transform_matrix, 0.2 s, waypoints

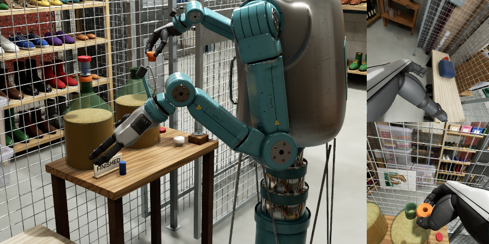R 564 -324 368, 32 46 -83, 82 -58 0, 36, tips 15 21 124, 21 72 125, 4 72 125. L 385 409 292, 78 -33 -53, -11 -91 41, 96, tips 15 12 123, 21 -106 124, 4 -106 125. Base. Camera -132 1377 705, 30 -90 -32, -95 -32 0
right matrix: 0.478 0.816 0.325 0.564 0.676 -0.578 0.456 -0.324 0.560 0.002 -0.828 0.368; gripper: 0.036; thumb: 0.015 0.021 0.124; index: 0.021 0.072 0.125; middle: 0.004 0.072 0.125
left matrix: 0.611 -0.105 0.784 0.385 0.267 -0.906 -0.330 0.409 0.745 0.411 -0.526 0.292; gripper: 0.096; thumb: 0.015 0.012 0.123; index: 0.021 -0.106 0.124; middle: 0.004 -0.106 0.125
base: 0.000 0.000 0.000

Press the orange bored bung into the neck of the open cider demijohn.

right matrix: 0.479 0.815 0.326 0.564 0.676 -0.580 0.455 -0.324 0.560 0.003 -0.829 0.368; gripper: 0.022; thumb: 0.016 0.037 0.121; index: 0.020 0.061 0.123; middle: 0.004 0.066 0.123
left matrix: 0.611 -0.105 0.784 0.386 0.267 -0.906 -0.330 0.409 0.745 0.411 -0.526 0.292
